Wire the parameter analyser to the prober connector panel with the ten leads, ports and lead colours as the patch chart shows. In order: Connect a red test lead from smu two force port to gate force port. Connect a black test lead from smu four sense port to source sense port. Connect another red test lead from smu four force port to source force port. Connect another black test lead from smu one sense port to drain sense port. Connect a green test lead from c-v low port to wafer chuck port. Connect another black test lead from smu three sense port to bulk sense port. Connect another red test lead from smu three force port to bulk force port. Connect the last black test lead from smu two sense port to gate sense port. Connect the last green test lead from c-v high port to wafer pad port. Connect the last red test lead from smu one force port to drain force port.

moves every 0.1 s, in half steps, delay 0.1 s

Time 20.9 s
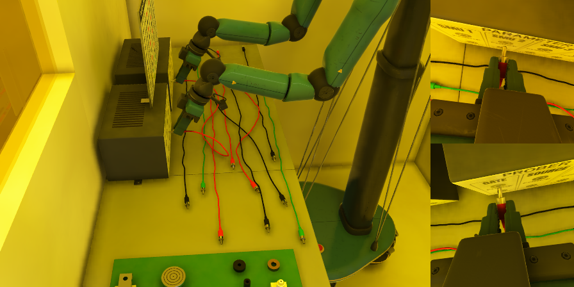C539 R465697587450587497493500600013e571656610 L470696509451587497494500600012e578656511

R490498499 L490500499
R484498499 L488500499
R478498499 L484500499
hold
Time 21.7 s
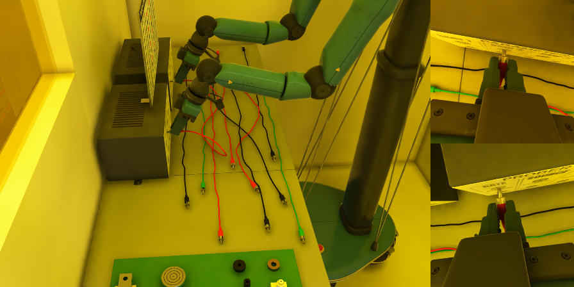C539 R464696587451587497493500600013e569655610 L467696509451587497494500600012e575655511

R506502498
hold
R496500500
R490500499
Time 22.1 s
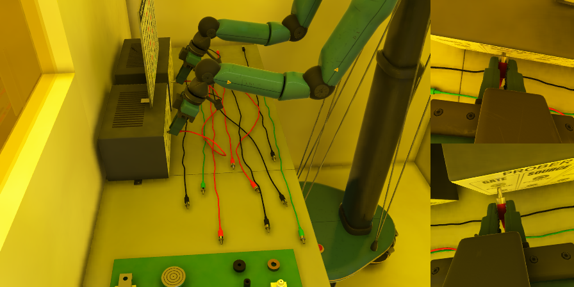C539 R465697587450587497493500600013e571656610 L467696509451587497494500600012e574655511

R490500499
R488500499
R484500499
hold
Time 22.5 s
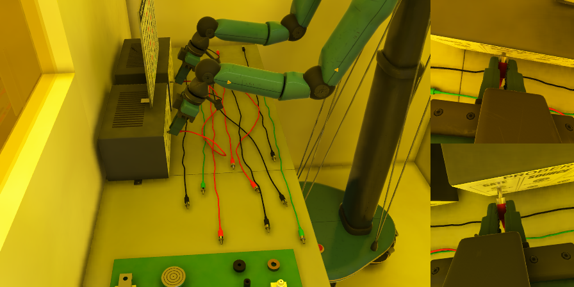C539 R464697587451587497493500600013e569655610 L467696509451587497494500600012e574655511

R484500501
hold
hold
R496500500
R506500500
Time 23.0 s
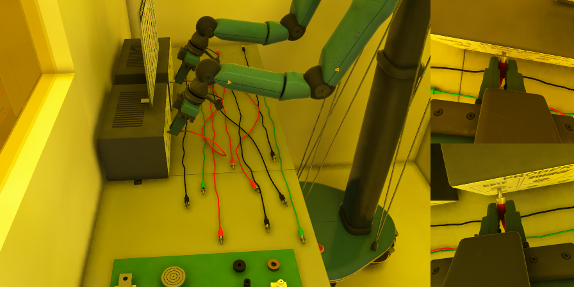C539 R464697587452588497493500600013e569655610 L467696509451587497494500600012e574655511

R508498500
R506492500
R500494500
R494500500
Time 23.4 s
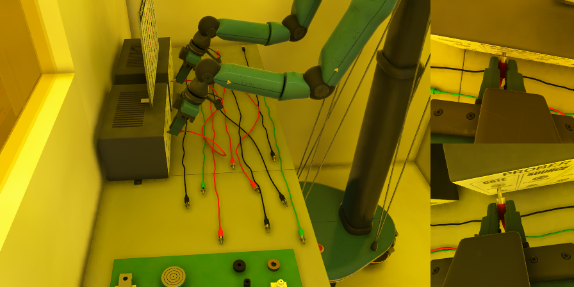C539 R465696587450587497493500600013e571656610 L467696509451587497494500600012e575655511

R490500499
R490500499
R490500499
R486498499
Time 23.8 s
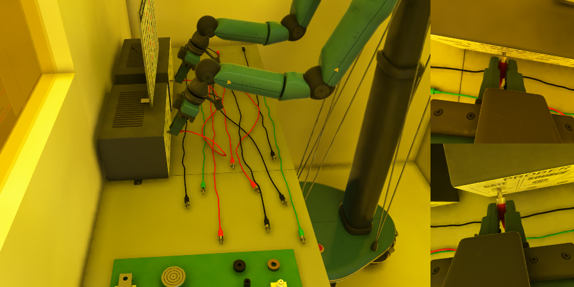C539 R464696587451587497493500600013e570655610 L467696509451587497494500600012e575655511

hold
hold
hold
hold
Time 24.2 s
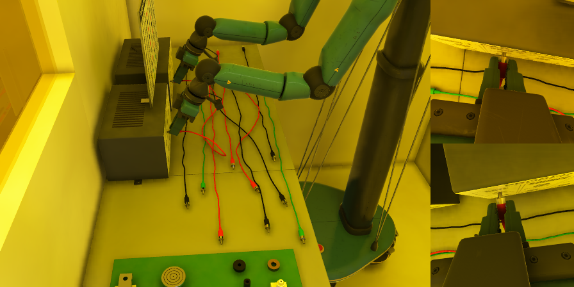C539 R463696587451587497493500600013e568655609 L467696509451587497494500600012e575655511

R486500499 L490500499
R476500497 L482500499
R472502497 L476500499
R468502496500500504500 L470500498
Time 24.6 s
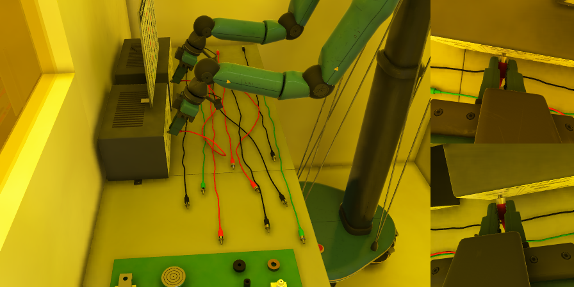C539 R462696587452587497494500600013e566654609 L466696509452588497494500600012e573654511

R470502498 L470500498
L478500499
R490500499 L492500500
R500502500 L502500500
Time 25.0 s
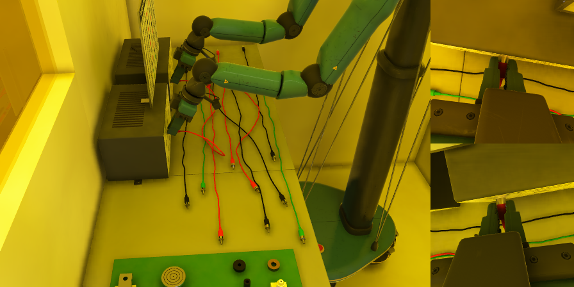C539 R461696587452587497493500600013e565653609 L465696509452588497494500600012e572654511

R502500500 L504500500
L504500500
hold
hold
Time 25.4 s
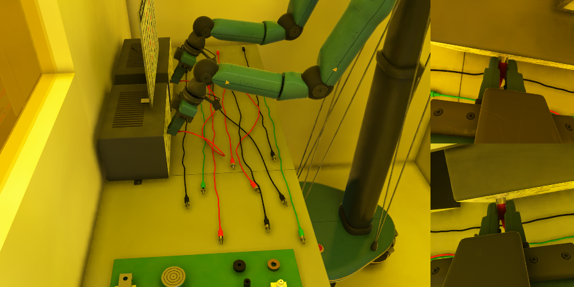C539 R461696587450587497493500600013e567654609 L465696509450587497494500600012e574655511

R498500500500500502512 L498500500500500500512
R496500500 L496500500
L496500500
hold
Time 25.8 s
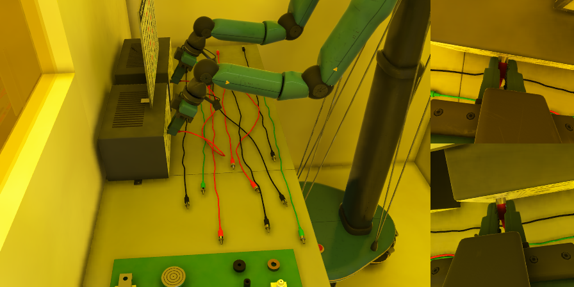C539 R461696587450586497493500600013e567654609 L465696509450587497494500600012e574655511

hold
hold
hold
hold
